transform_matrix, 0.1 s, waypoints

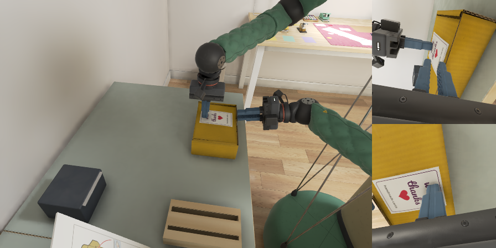R 652 -45 828, 0 0 -100, 100 1 0, 0. L 529 -48 836, 98 0 -21, -21 0 -98, 13. Base. Camera 637 595 1328, 10 -75 -65, -99 -14 2
right matrix: -0.013 1.000 -0.001 0.652 1.000 0.013 0.001 -0.045 0.001 -0.001 -1.000 0.828; gripper: 0.000
left matrix: 0.000 -0.207 0.978 0.529 -1.000 -0.001 0.000 -0.048 0.001 -0.978 -0.207 0.836; gripper: 0.013
base: 0.000 0.000 0.000

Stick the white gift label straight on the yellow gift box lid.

right matrix: -0.003 1.000 -0.009 0.652 1.000 0.003 0.001 -0.045 0.001 -0.009 -1.000 0.824
left matrix: 0.001 -0.203 0.979 0.507 -1.000 0.000 0.001 -0.048 0.000 -0.979 -0.203 0.810
